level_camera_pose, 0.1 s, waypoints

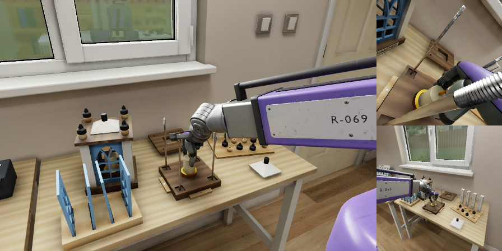R 8 464 688, 0 100 3, -24 -3 97, 33, tips 14 19 122, 24 67 123, 6 67 124, -8 28 65, -17 31 56. Base. Camera 550, 0 44 90, 100 -1 0
R502616422500600503476497597033t500500500i500500500m500500500r500500500l500500500 B500500500

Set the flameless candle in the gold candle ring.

R502616422500600503475497597037t500497500i500502500m500502500r500500499l501500500
